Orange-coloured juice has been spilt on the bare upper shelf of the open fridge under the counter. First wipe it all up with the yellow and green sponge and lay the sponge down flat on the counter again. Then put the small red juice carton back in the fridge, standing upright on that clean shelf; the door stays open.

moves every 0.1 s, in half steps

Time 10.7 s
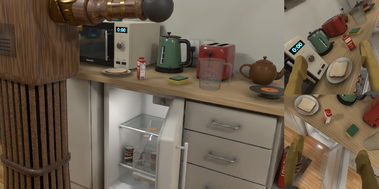C515 R493496578515573566598497481100e510489476 L421523641599507514511533406100e308472651

R497500496 L497498496
R496498498500500500500
R502500505501504503500
R514506521502510505500
R528512540505518512500 L499498497
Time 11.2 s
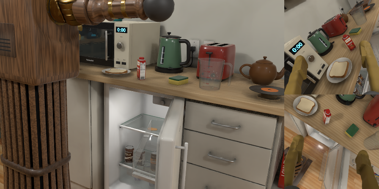C515 R494497579516573566598498479100e511489477 L421523641599507514511533406100e308472650

R545520560508528515500
R556534578509536516500
R567550591509542516500e534472589
R577568598509546514500e534466598
R586586601510550510500e531466607
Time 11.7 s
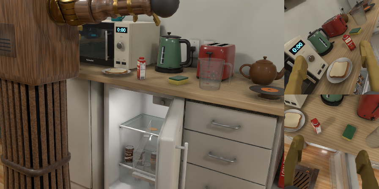C515 R507507598525572564588511453100e515485488 L421523641599507514511533406100e308472650

R590604598512550504500e528470617
R594618591513546498500e522472623
R592626582512540491500e518470623
R589630566510532485500e510472628
R584626550510524481500e504476627
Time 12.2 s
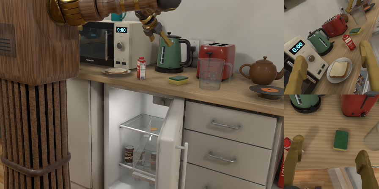C515 R526532616546567559570513430100e519480507 L421523641599507514511533406100e308472650

R576620536510514478500e500480618
R569608524508506477500e494482617
R561594513503498477500e491482606
R553580503501492478500e488488598
R545564497499490481500e487492588
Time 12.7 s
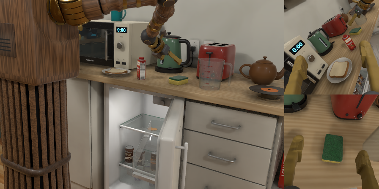C515 R540554621556556560571505429100e519476524 L421523641599507514511533406100e308472650

R533550493499490486500e487494575
R524534493498492492500e488498564
R515520492497494494500e489500553
hold
R503502495
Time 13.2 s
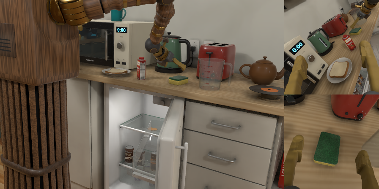C515 R544560621556554563574500433100e517475531 L421523641599507514511533406100e308472650

hold
hold
hold
R498498495
R498498492
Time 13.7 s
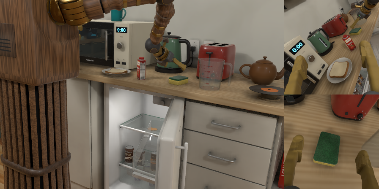C515 R544560621556554562574500433100e517474531 L421523641599507514511533406100e308472650

R498496492
hold
hold
hold
R511522506
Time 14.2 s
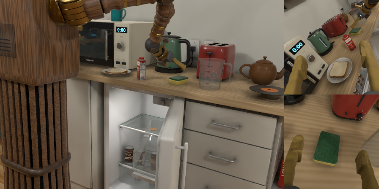C515 R544560620556554562574500433100e517474530 L421523641599507514511533406100e308472650

R523546517500502500488
R530572528
R533580531
R528574524
R518560517
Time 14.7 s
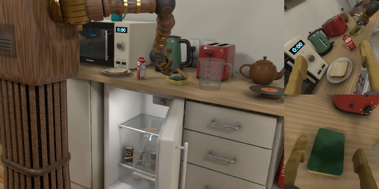C515 R550574627557554562574500432088e517485539 L421523641599507514511533406100e308472650

R510536507
R502518501
hold
R498498495500500500460
R499498493500500500460
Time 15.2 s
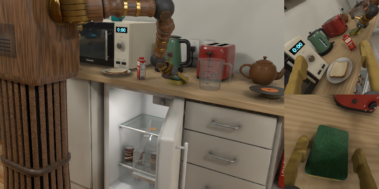C515 R551578628557554562574500433078e517489541 L421523641599507514511533406100e308472650

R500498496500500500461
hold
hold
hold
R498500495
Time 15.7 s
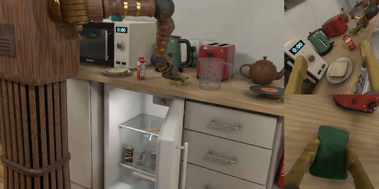C515 R551578628557554562574500433047e517489541 L421523641599507514511533406100e308472650

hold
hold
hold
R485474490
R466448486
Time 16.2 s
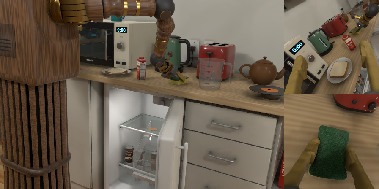C515 R550576627557554562574500432047e517488541 L421523641599507514511533406100e308472650

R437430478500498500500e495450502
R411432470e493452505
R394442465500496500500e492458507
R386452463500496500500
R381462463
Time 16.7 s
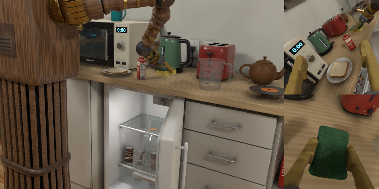C515 R531563622555554563575501434052e517477536 L421523641599507514511533406100e308472650

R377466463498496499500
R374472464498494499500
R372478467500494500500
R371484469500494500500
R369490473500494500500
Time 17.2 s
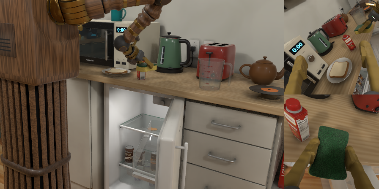C515 R505558615553555565578500437047e515475540 L421523641599507514511533406100e308472650

R369494477500492500500e469512588
R372498481500492500500
R386502484500494500500
R405506487500496500500
R437504491500496500500
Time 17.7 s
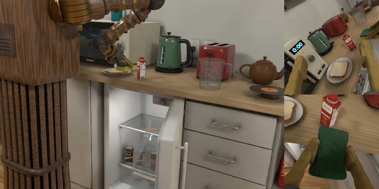C515 R482558612550555567580500440047e509479557 L421523641599507514511533406100e308472650

hold
R488500496
hold
hold
hold
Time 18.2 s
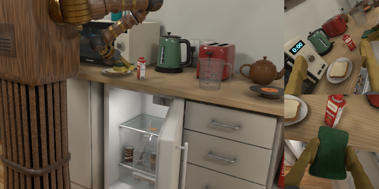C515 R479559612549555568581500441047e507480560 L421523641599507514511533406100e308472650

hold
hold
R497504496 L497502496
R497510496e500506500 L497508496e515512506
R497518496e500514500 L497516496e515520506
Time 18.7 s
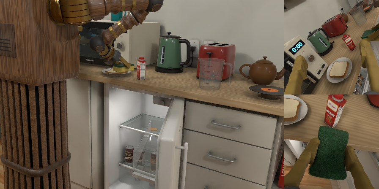C515 R479559612549555568581501441047e507481560 L421523641599507514511533406100e308473650

R497526496e501522498 L498526495e515530506
R497532496e501532498 L498532495e515536506
R497540496e501540498 L498540495e515544506
R497548496e501548498 L497548496e517552507
R496558498e500554500 L497556496e518558509
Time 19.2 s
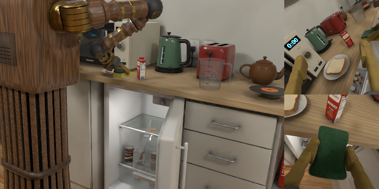C515 R479567612549555568581500441047e507488560 L421530641599507514511533406100e308480651

R496562498e499558502 L499562497e519560510
R498560499e500558500 L499560497e519560508
R499560497e501558498 L497560496e517562507
R497556496e501554498 L498554495e515558506
R497556496e501556498 L498556495e515560506
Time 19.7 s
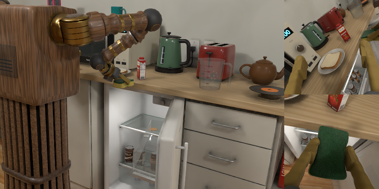C515 R479581612549555568581500441047e507500561 L421544641599507514511533406100e309492651

R497556496e501554498 L497554496e515558506
R497552496e501552498 L497552496e513556505
R497552496e501552498 L497552496e513556505
R497554496e501554498 L499552497e515558506
R497554496e501552498 L499552497e515556506
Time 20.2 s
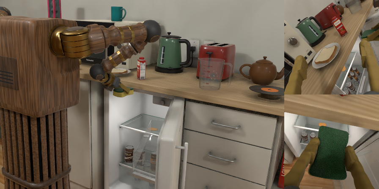C515 R479592612549555568581500441047e507512561 L421556641599507514511533406100e309504651

R497552496e501550498 L499550497e513554505
R497554496e501552498 L497552496e515556506
R497550496e501550498 L497550496e513554505
R499552497e501552498 L497552496e515556506
R499552497e501550498 L499552497e515556506
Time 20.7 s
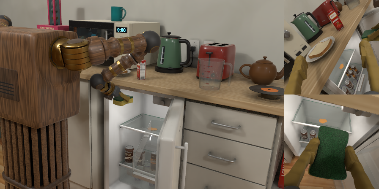C515 R479603612549555568581500441047e507523561 L421567641599507514511533406100e309515651

R497552496e501552498 L499552497e515556506
R496552498e500552500 L499550497e513556505
R496550498e501550498 L497550496e513554505
R498550499e501550498 L497550496e513554505
R499550497e501550498 L498550495e513554505
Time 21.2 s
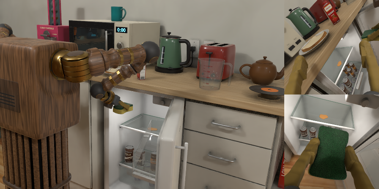C515 R479614612549555568581500441047e507534561 L421578641599507514511533406100e309526651

R499552497e501554498 L500552496e515556506
R497552496e501554498 L499552497e513556505
R497554496e500556500 L499554497e513558505
R497556496e500556500 L497556496e512560507
R499550497e500550500 L497550496e511554506
